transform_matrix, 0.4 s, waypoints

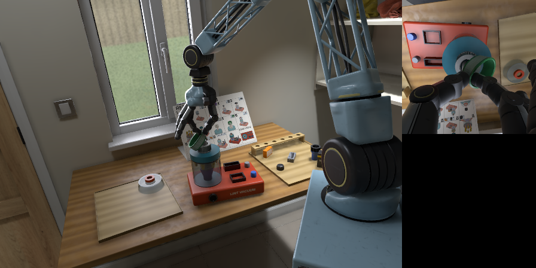R 584 -216 292, 5 2 -100, 81 58 5, 0, tips 0 -11 177, 30 100 175, 0 11 179, -30 94 176. Base. Camera 119 649 699, 44 -80 -40, -89 -44 -10
matrix: -0.582 0.812 0.047 0.584 0.813 0.581 0.023 -0.216 -0.009 0.051 -0.999 0.292; gripper: 0.000; thumb: 0.000 -0.011 0.177; index: 0.030 0.100 0.175; middle: 0.000 0.011 0.179; ring: -0.030 0.094 0.176
base: 0.000 0.000 0.000

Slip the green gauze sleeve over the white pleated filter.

matrix: -0.582 0.787 0.204 0.568 0.813 0.567 0.133 -0.228 -0.011 0.244 -0.970 0.283; thumb: 0.000 0.000 0.173; index: 0.030 0.099 0.175; middle: 0.000 -0.005 0.173
base: 0.000 0.000 0.001
